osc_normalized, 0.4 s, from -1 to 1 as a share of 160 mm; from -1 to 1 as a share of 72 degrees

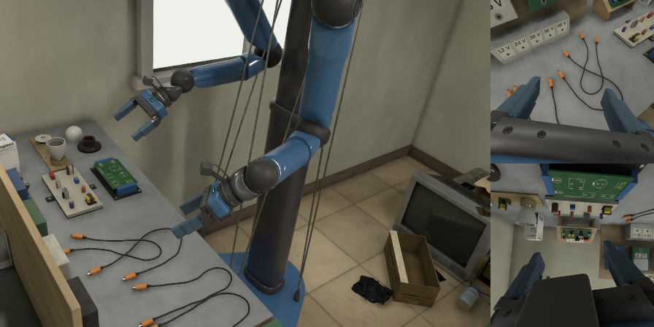R 362 -255 172, 85 -9 -53, -3 98 -22, 94. L 482 198 169, 59 -50 -64, -72 -68 -13, 94. Base. Camera 1019 887 901, -61 -58 -54, -73 67 11

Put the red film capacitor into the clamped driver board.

[0.018, -0.002, -0.013, 0.002, 0.025, 0.000, -0.15, 0.000, 0.000, 0.000, 0.000, 0.000, 0.000, -1.00, 0.000, 0.000, 0.000]
